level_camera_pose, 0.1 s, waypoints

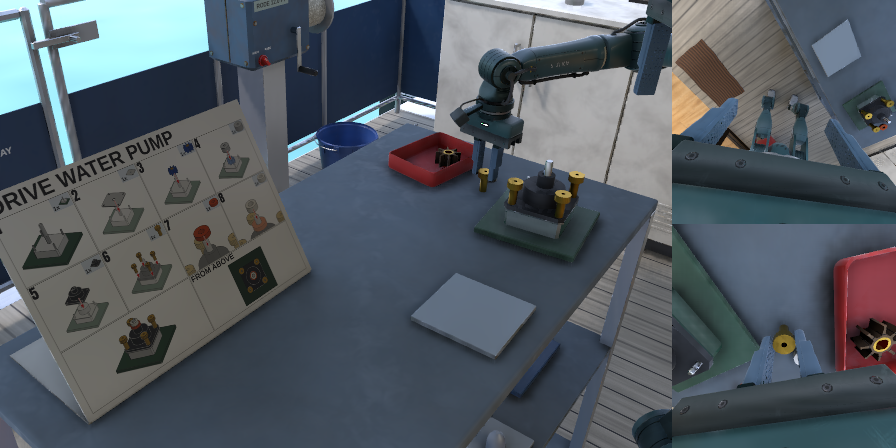R 299 604 1174, 0 100 1, -69 -1 73, 26. L 335 242 614, 0 100 0, -9 0 100, 110. Base. Camera 1510, 0 53 85, 100 -1 0
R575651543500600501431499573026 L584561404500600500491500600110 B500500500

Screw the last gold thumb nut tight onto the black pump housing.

R575641543500600501409499541000
